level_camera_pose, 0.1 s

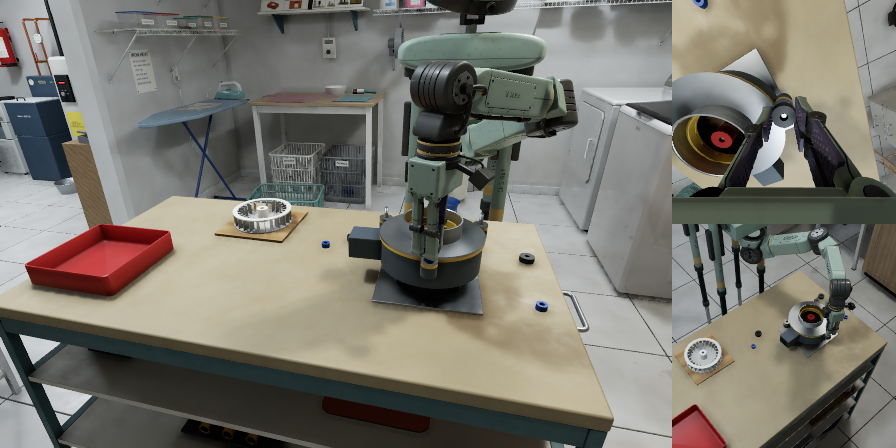R 148 312 587, 0 100 0, -66 0 -75, 27. Base. Camera 456, -1 42 91, 100 3 0
R537578397500600500434500425027 B500500500

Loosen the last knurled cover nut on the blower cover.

R537578397500600500477500403017
